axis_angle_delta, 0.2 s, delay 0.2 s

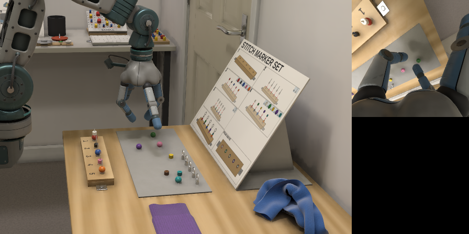R 491 -77 74, 0 0 -100, 99 16 0, 23, tips 0 -21 158, 124 0 138, 0 21 157, -124 0 138. Base. Camera 204 -1452 580, 26 90 -34, 97 -26 4

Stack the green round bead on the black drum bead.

position: 3.7 0.8 -2.1; rotation: -0.03 -0.03 1.00 13.5; gripper: 2.4; thumb: 0.0 0.0 0.0; index: 0.0 0.0 0.0; middle: 0.0 0.0 -0.1; ring: 0.1 0.0 0.0
